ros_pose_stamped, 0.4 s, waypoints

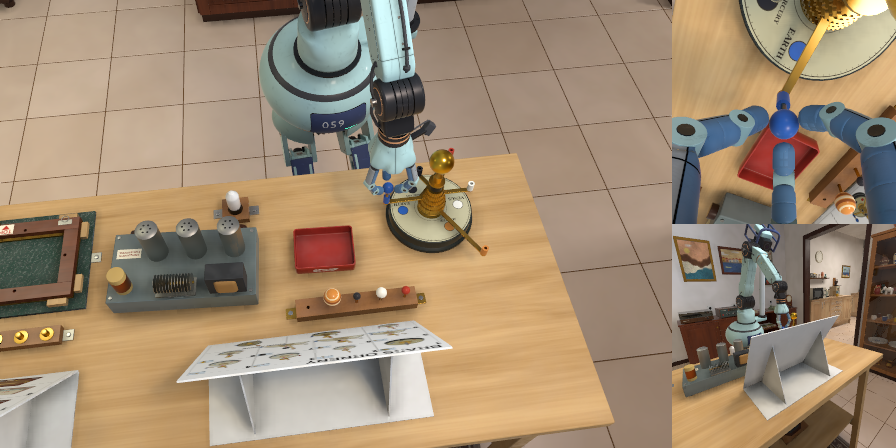R 375 16 149, 1 1 -100, 98 -18 1, 26, tips 0 -22 146, 19 10 146, -18 10 146. Base. Camera 1021 -271 1128, -51 14 -85, 26 96 0
pose: {position: {x: 0.3751, y: 0.0155, z: 0.1488}, orientation: {x: 0.768, y: 0.640, z: 0.006, w: 0.001}}
gripper: {position: 0.0263}
thumb: {thumb_x: 0.0000, thumb_y: -0.0216, thumb_z: 0.1458}
index: {index_x: 0.0186, index_y: 0.0102, index_z: 0.1459}
middle: {middle_x: -0.0180, middle_y: 0.0102, middle_z: 0.1462}
base: {forward: 0.0000, left: 0.0000, turn_left: 0.000}

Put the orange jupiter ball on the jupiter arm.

pose: {position: {x: 0.3992, y: -0.0077, z: 0.1904}, orientation: {x: 0.776, y: 0.631, z: 0.005, w: 0.001}}
gripper: {position: 0.0460}
thumb: {thumb_x: 0.0000, thumb_y: -0.0306, thumb_z: 0.1467}
index: {index_x: 0.0267, index_y: 0.0153, index_z: 0.1466}
middle: {middle_x: -0.0273, middle_y: 0.0153, middle_z: 0.1469}
